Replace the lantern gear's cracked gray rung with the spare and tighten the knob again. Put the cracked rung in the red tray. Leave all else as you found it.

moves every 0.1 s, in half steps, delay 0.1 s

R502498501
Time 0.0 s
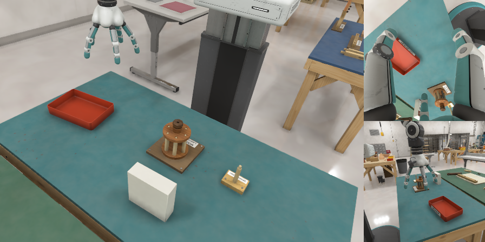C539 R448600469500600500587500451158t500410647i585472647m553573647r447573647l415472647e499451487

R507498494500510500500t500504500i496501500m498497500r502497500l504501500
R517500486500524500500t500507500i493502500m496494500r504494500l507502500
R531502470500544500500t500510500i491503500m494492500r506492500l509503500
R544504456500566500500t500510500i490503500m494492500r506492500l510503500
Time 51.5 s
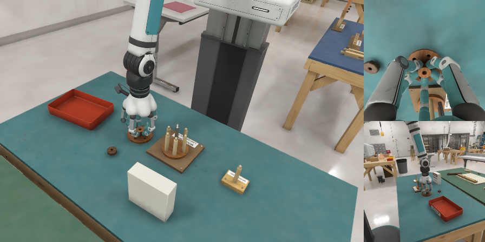C539 R480647417500600500600500496023t500481646i518494646m511516645r489516645l482494645e501488443

Rt500500499m500501499r500500499
Rt500500499i500500499m500501499r499501499l500500499
Rt500497500i502499500m501502500r498502500l498499500
Rt500492500i508498500m504506500r495506500l493498500
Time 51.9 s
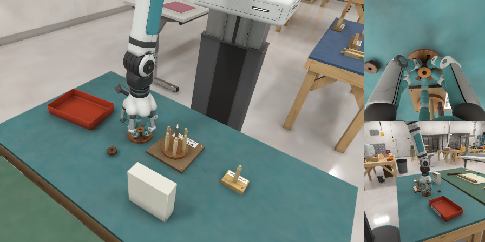C539 R480647417500600500600500496027t500479645i520494646m513518645r488518645l480494645e501488443

R501496503t500491501i509497501m505507501r495506501l490497501
R501484503i507498501m504505501l493497501
R499466502
R502440501500506500500m501501501
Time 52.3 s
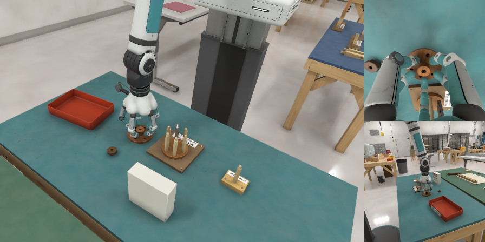C539 R480645417500600500600500496043t500470646i528491646m517524646r483524646l471491646e501487443

R507420499500510500500
R522408495500516500500
R540410490500520500500
R563424482500522500500
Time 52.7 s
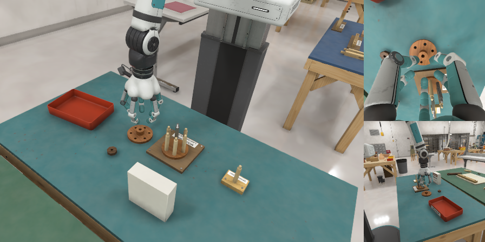C539 R484626416500600500599500485044t500470646i529491646m518524647r483524646l471490646e509469448

R579444476500522500500
R589464474501522498500
R591480473501520498500
R576498477501516498500
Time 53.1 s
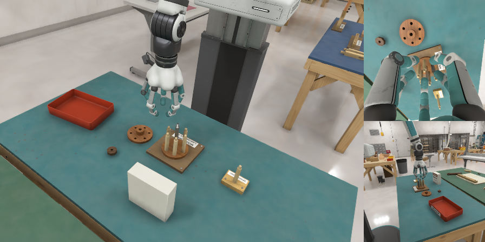C539 R503617410500600500595500469044t500470646i529491646m518524647r483524646l471490646e522461447

R555514485500512500500
R529526494498508499500
R512530499499506497500
R500518500
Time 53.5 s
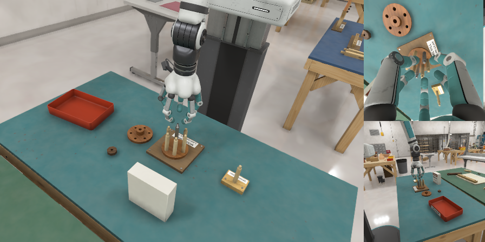C539 R511622407500600500593500462044t500470646i529491646m518524647r483524646l471490646e526465442

R498506504500502500500
hold
hold
R499504502t500501500i498500500m499499500r500499500l501501500
